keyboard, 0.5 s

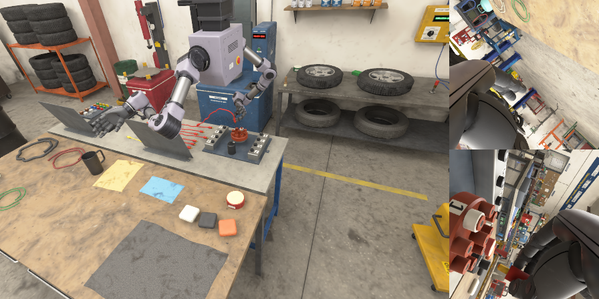R 11 853 1437, -59 30 -75, 78 -6 -63, 12, tips 16 33 125, 22 60 126, 5 60 125, -12 43 56, -28 40 51. L -598 574 927, -18 18 -97, 93 -30 -23, 96, tips 15 12 123, 26 -105 124, 5 -106 125, -16 -106 122, -40 -102 103. Base. Camera 1019, -5 61 79, 100 8 0

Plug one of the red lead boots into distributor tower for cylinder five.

R> a24 f10 s51 k1 q2 j4 x12 thumb 1 8 -5 index 0 -4 -1 middle 0 -3 -1
